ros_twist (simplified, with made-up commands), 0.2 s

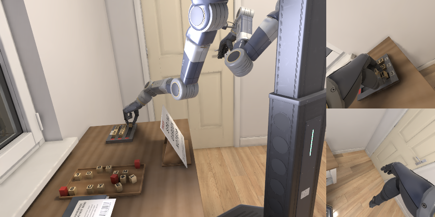R 422 -165 335, 0 0 -100, 100 0 0, 96, tips 15 -12 123, 21 106 124, 4 106 125, -13 107 122, -28 104 102. L 589 381 46, 8 14 -99, -45 -88 -16, 7, tips 15 -30 124, 16 -60 126, 6 -45 62, -10 -42 56, -22 -42 51. Base. Camera -587 724 550, 85 -40 -34, -46 -88 -10

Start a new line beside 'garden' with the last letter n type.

right_twist: {linear: {x: 0.000, y: 0.000, z: 0.000}, angular: {x: 0.00, y: 0.00, z: 0.00}}
right_gripper: {position: 0.096}
right_thumb: {thumb_x: 0.000, thumb_y: 0.000, thumb_z: 0.000}
right_index: {index_x: 0.000, index_y: 0.000, index_z: 0.000}
right_middle: {middle_x: 0.000, middle_y: 0.000, middle_z: 0.000}
right_ring: {ring_x: 0.000, ring_y: 0.000, ring_z: 0.000}
right_little: {little_x: 0.000, little_y: 0.000, little_z: 0.000}
left_twist: {linear: {x: 0.000, y: -0.008, z: -0.012}, angular: {x: 0.00, y: 0.00, z: 0.00}}
left_gripper: {position: 0.000}
left_thumb: {thumb_x: 0.000, thumb_y: 0.000, thumb_z: 0.000}
left_index: {index_x: 0.000, index_y: 0.000, index_z: 0.000}
left_middle: {middle_x: 0.000, middle_y: 0.000, middle_z: 0.000}
left_ring: {ring_x: 0.000, ring_y: 0.000, ring_z: 0.000}
left_little: {little_x: 0.000, little_y: 0.000, little_z: 0.000}
cmd_vel: {linear: {x: 0.000, y: 0.000}, angular: {z: 0.00}}
